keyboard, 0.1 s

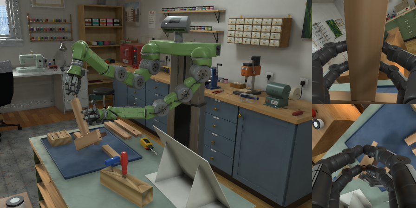R -459 380 1515, -15 93 -35, 10 36 93, 0, tips 18 -8 146, 18 6 146, -18 10 147, -18 -10 146. L -403 505 1469, -56 -16 -82, -75 51 41, 42, tips 19 30 145, 18 -29 144, -18 -29 144, -18 30 145. Base. Camera 747, 0 28 96, 100 -2 0

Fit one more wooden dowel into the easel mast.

R> d1 f3 s1 L> x15
